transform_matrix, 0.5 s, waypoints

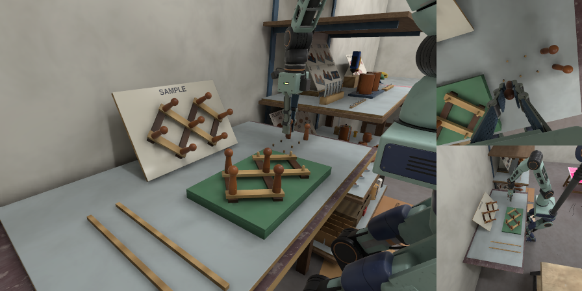R 404 -76 822, 0 -1 -100, 1 -100 1, 18. Base. Camera 25 705 1073, 63 -69 -36, -74 -67 0
matrix: 1.000 0.009 0.004 0.404 0.009 -1.000 -0.014 -0.076 0.004 0.014 -1.000 0.822; gripper: 0.018
base: 0.000 0.000 0.000

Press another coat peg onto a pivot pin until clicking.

matrix: 1.000 0.008 0.001 0.401 0.009 -1.000 -0.007 0.067 0.001 0.007 -1.000 0.847; gripper: 0.000
